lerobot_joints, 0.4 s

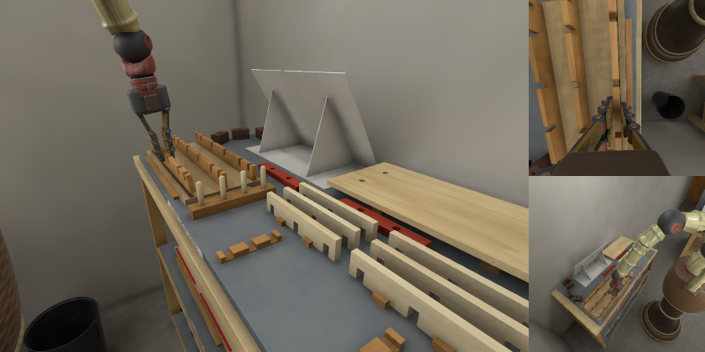R joints -62 34 41 75 -12 26 145, 341 532 81, 11 1 -99, -95 -29 -11, 11. Torso joints 411. Base. Camera 432 -278 321, 21 90 -38, 97 -24 -3
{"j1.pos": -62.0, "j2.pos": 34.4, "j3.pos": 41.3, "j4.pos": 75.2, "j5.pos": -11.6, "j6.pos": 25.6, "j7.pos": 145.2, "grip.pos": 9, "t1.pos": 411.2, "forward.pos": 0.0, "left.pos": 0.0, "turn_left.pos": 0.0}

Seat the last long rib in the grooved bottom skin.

{"j1.pos": -61.9, "j2.pos": 34.9, "j3.pos": 41.4, "j4.pos": 74.8, "j5.pos": -11.9, "j6.pos": 25.1, "j7.pos": 145.5, "grip.pos": 0, "t1.pos": 411.3, "forward.pos": 0.0, "left.pos": 0.0, "turn_left.pos": 0.0}
